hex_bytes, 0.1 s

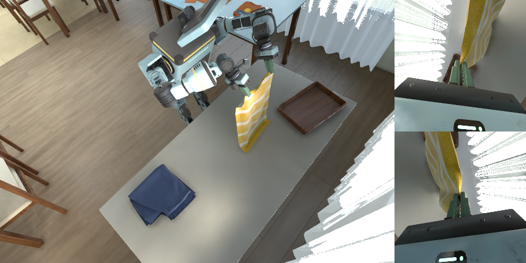R 144 939 790, 51 84 -19, 63 -51 -59, 4. L 278 938 930, 26 86 -45, -63 50 60, 4. Base. Camera 1404, -9 84 53, 99 11 0

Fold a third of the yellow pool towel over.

8067657EE85980681BF538088967EB7A37FC7F3F55800800800
